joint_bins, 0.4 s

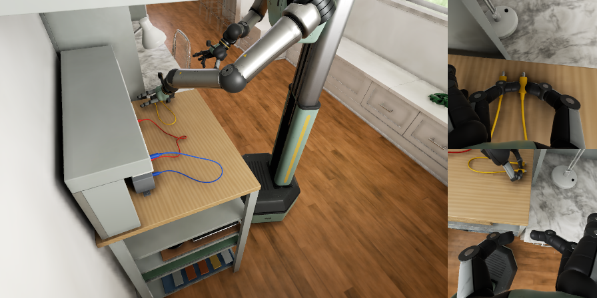R joints -1 48 -52 137 14 -67 115, 409 -118 120, 63 20 -75, 45 -88 14, 24, tips 0 -22 129, 23 102 129, 0 20 130, -23 103 129. L joints 50 21 -75 65 -33 -11 129, 647 -21 6, 36 -55 -76, -91 -39 -15, 6, tips 0 14 129, 23 -103 128, 0 -11 131, -23 -100 131. Torso joints 923. Base. Camera 473 1108 783, -11 -69 -71, -99 11 5

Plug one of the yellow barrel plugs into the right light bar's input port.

128 128 127 128 130 128 127 49 128 128 128 128 128 128 128 128 128 128 128 128 127 137 137 153 123 107 145 0 128 128 128 128 128 128 128 128 128 128 128 128 128 128 128 128
